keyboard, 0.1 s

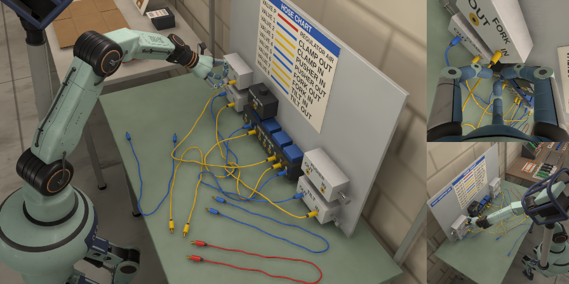R 34 918 1296, 72 66 21, 57 -38 -73, 21, tips 0 -19 132, 16 9 133, -16 9 132. Base. Camera 1105, 0 70 72, 100 0 0

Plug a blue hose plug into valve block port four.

> a4 r7 s15 k1 q4 l1
